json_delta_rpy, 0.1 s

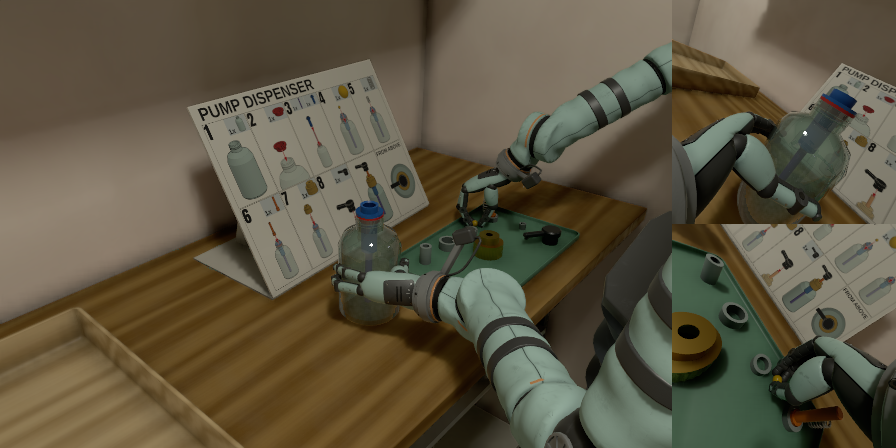R 483 -289 16, 1 0 -100, 97 25 1, 6, tips 13 30 103, 20 48 105, 5 49 104. L 479 59 79, 79 -57 -24, -58 -81 1, 81, tips 13 17 99, 18 -82 106, 4 -81 107. Base. Camera 44 629 513, 58 -68 -45, -76 -64 -2

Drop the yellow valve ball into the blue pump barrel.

{"right": {"grip": 0.01}, "left": {"grip": 0.88}}
